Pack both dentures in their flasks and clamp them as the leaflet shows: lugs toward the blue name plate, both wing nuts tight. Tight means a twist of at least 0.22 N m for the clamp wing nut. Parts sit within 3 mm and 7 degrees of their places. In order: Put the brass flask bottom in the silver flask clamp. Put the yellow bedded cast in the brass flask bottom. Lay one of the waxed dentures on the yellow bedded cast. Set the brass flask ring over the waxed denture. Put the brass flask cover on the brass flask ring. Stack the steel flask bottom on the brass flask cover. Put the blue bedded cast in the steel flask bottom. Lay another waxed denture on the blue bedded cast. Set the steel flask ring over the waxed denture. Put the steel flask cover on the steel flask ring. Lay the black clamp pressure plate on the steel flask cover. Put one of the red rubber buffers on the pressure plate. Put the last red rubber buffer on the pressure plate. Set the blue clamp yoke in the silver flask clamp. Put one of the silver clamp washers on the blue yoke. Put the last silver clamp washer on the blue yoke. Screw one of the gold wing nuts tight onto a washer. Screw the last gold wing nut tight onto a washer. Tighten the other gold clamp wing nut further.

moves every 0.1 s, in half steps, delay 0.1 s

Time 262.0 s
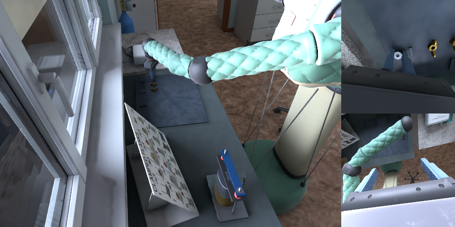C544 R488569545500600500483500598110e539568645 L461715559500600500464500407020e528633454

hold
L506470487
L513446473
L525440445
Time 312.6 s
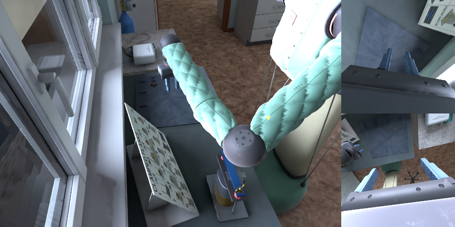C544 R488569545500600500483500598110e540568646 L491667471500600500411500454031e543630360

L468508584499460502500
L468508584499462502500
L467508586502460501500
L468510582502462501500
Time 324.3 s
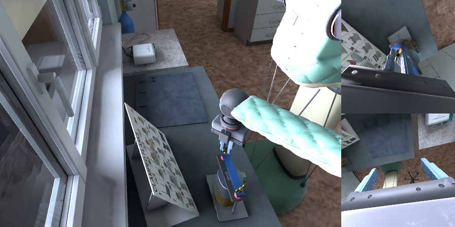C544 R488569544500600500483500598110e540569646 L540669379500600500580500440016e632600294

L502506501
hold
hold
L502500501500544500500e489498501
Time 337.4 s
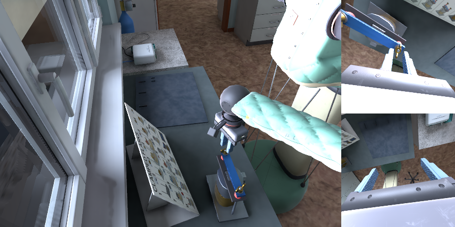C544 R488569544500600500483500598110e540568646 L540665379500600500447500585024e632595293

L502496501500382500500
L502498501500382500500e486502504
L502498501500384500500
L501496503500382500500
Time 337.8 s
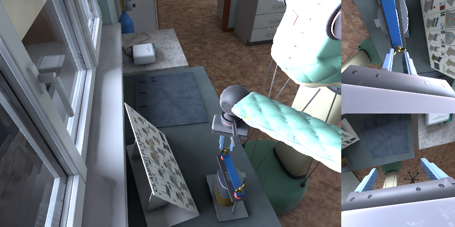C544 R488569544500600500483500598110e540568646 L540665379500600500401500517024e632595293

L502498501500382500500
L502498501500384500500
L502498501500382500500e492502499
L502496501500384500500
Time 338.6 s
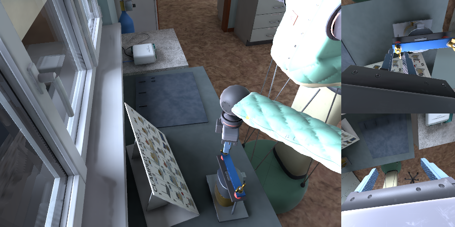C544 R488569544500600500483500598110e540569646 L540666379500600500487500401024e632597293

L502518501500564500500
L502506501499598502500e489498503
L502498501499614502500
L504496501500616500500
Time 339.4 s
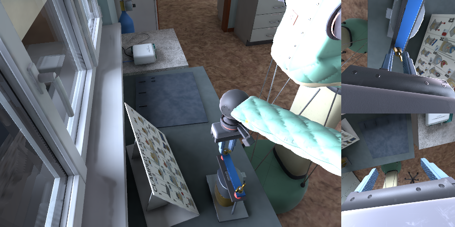C544 R488569544500600500483500598110e540568646 L540669379500600500401500488024e632597294

L502496501499620502500
L502496501500616500500e489494501
L502498501500616500500
L501496503500618500500
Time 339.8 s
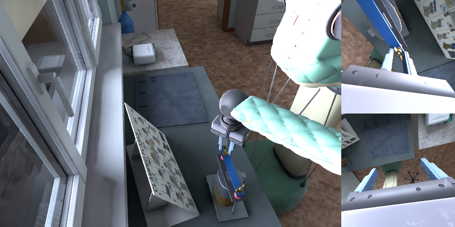C544 R488569544500600500483500598110e540568646 L540669379500600500432500574024e631595293

L502498501499618502500
L504498501499618502500
L504498501500618500500
L504498501500610500500e486498504
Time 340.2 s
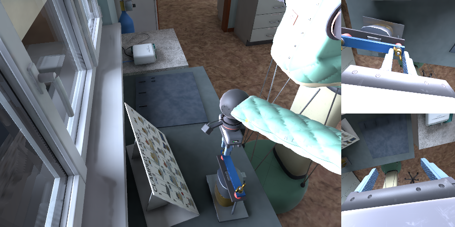C544 R488569544500600500483500598110e540568646 L540669379500600500510500599024e632595293

L502498501500570500500
L502496501500528500500
hold
hold
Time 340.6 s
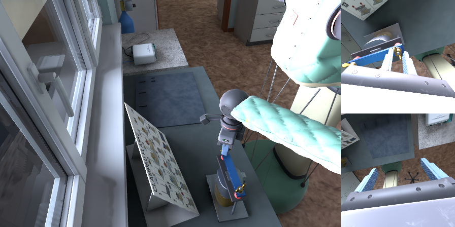C544 R488569544500600500483500598110e540568646 L540669379500600500541500591024e631595293

L502484501500482500500
L502472501500462500500
L502476501500428500500
L502488501500400500500e489502503
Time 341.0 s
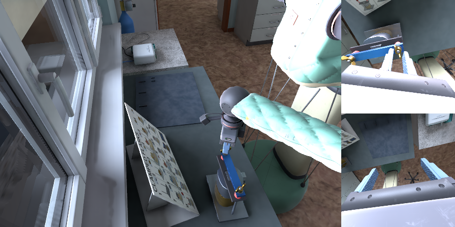C544 R488569544500600500483500598110e540568646 L540665379500600500515500599024e632594293

L502496501500386500500e486502504
L502498501500384500500
L502498501500380500500
L502498501500384500500
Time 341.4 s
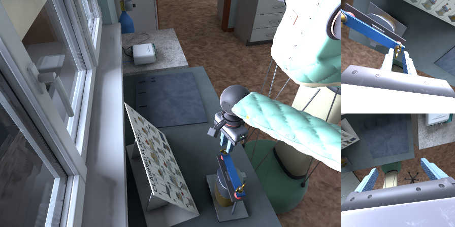C544 R488569544500600500483500598110e540568646 L540665379500600500437500578024e632595293

L502496501500384500500e486504504
L504498501500382500500
L502496501500382500500
L502498501500386500500
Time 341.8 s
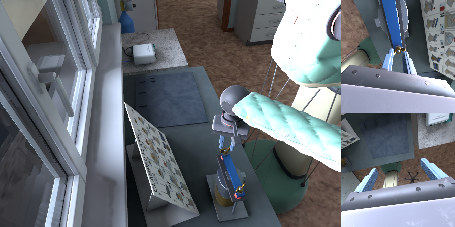C544 R488569544500600500483500598110e540568646 L540665379500600500400500507024e632595293

L501498503500382500500e487502502
L501498503500384500500
L502496501500382500500
L502498501500380500500
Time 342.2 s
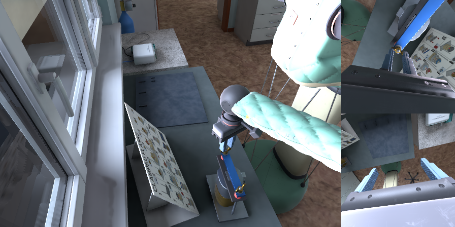C544 R488569544500600500483500598110e540568646 L540665379500600500429500430024e632596293

L502496501500382500500
L502500501502392501500
L502512501500446500500e489504501
L502522501500508500500
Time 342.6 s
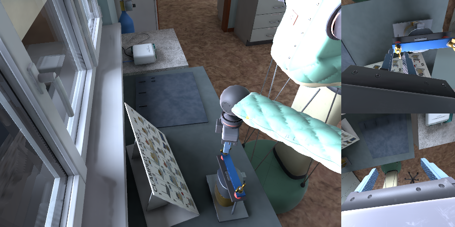C544 R488569544500600500483500598110e540568646 L540666379500600500488500401024e632597293

L501516503500566500500
L504506501500598500500
L502498501499614502500
L502498501499618502500e489498503
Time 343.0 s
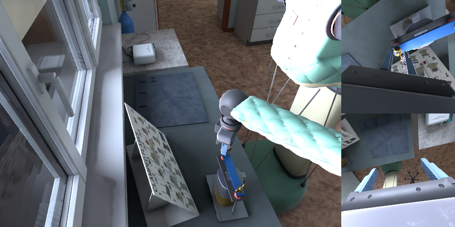C544 R488569544500600500483500598110e540569646 L540669379500600500442500419024e632597294

L502498501500618500500
L502498501498618499500
L502498501498616499500
L502498501500616500500e489496501
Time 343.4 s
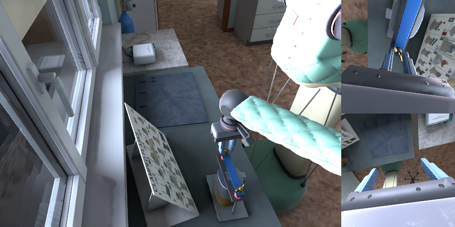C544 R488569544500600500483500598110e540568646 L540669379500600500400500499024e631597294

L502496501500620500500
L502496501499618502500
L502496501499616502500
L502498501500614500500e487496502
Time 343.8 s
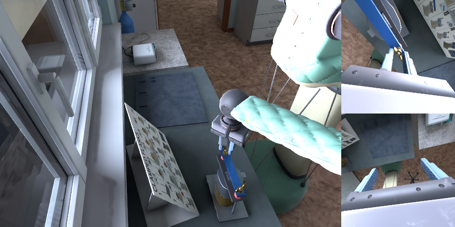C544 R488569544500600500483500598110e540568646 L540669379500600500432500574024e632596293

L502498501500618500500
L502498501500620500500
L504496501500618500500
L504494501500606500500
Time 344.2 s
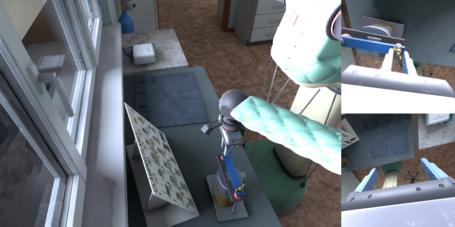C544 R488569544500600500483500598110e540569646 L540669379500600500511500599024e631595293

L504484501499552502500
L502472501499492502500e491490501
L502476501500436500500e489490501
L500488500500402500500
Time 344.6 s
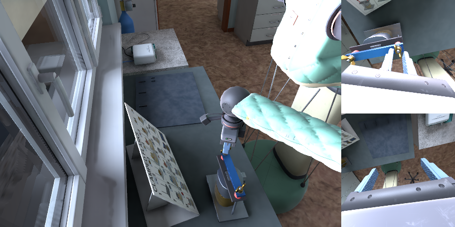C544 R488569544500600500483500598110e540568646 L540665379499600500516500599024e632593293

L502498501500386500500
L502498501500382500500
L502498501500380500500
L502498501500382500500e486504504
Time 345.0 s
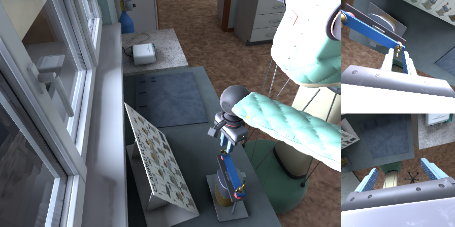C544 R488569544500600500483500598110e540569646 L540665379500600500437500578024e632594293

L502498501500384500500
L501496503500382500500
L503498503500382500500
L502496501500384500500e492502499
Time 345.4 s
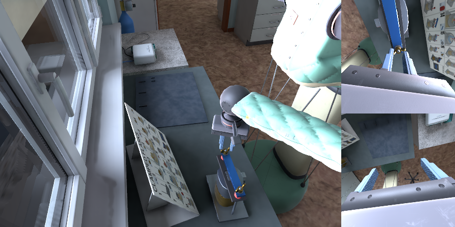C544 R488569544500600500483500598110e540568646 L540665379500600500400500506024e632595293

L502498501502384501500
L502496501500382500500
L502498501500384500500
L502498501500382500500
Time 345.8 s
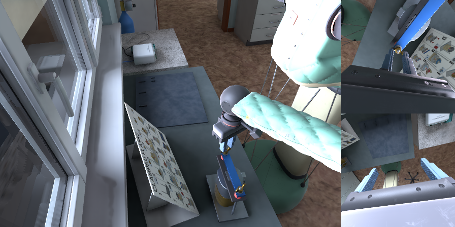C544 R488569544500600500483500598110e540569646 L540665379500600500428500430024e632596293

L502498501500382500500e491506501
L502500501500394500500
L502512501500446500500
L501522503500508500500
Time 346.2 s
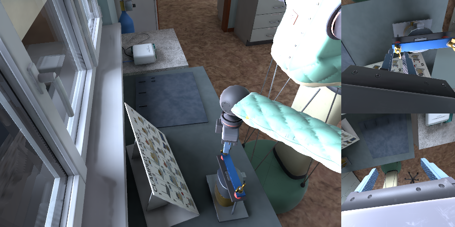C544 R488569544500600500483500598110e540568646 L540666379500600500487500401024e632596293

L501516503500564500500
L502506501500598500500e489500501
L504500501500616500500
L504496501500616500500
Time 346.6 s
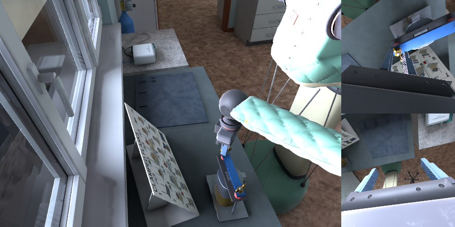C544 R488569544500600500483500598110e540568646 L540669379500600500434500425024e632597294

L502496501500618500500e489496501
L502496501500620500500
L502496501499616502500
L502496501499618502500
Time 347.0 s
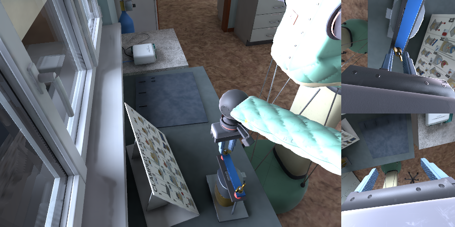C544 R488569544500600500483500598110e540568646 L540669379500600500400500500024e632596293

L502496501500616500500e487496502
L502498501500620500500
L502498501500618500500
L502498501499618502500
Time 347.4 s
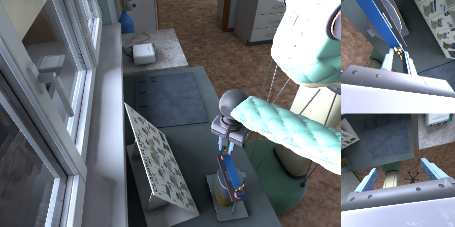C544 R488569544500600500483500598110e540569646 L540669379500600500426500567024e631595293

L502496501499616502500e486496504
L504496501500616500500
L504496501498618499500
L502498501500610500500
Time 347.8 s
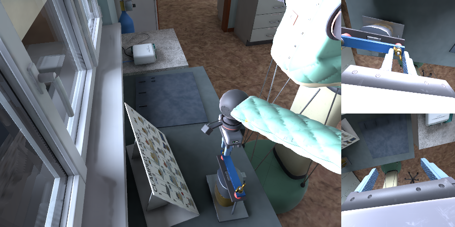C544 R488569544500600500483500598110e540568646 L540669379500600500510500599024e631594293

L502498501500572500500
hold
hold
hold
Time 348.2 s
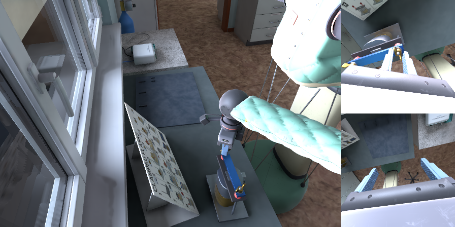C544 R488569544500600500483500598110e540568646 L540669379500600500541500591024e631594293

L502484501500484500500
L502472501500462500500
L502476501499430502500e491492501
L502490501500402500500
